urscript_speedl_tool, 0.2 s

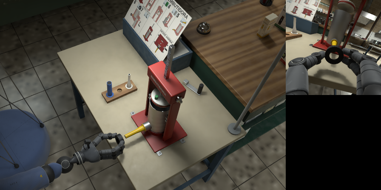R -54 1319 662, 85 8 51, 52 -26 -82, 49, tips 0 -36 176, 15 36 178, -15 36 178. Base. Camera 1387, 4 81 58, 100 -5 0

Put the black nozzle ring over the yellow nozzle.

speedl(in_tool([0.009, -0.001, 0.092, -0.07, 0.30, -0.13]), a=5)
rq_move(197)
set_thumb([0.000, 0.000, 0.000])
set_index([0.000, 0.000, 0.000])
set_middle([0.000, 0.000, 0.000])
set_base([0.000, 0.000, 0.00])
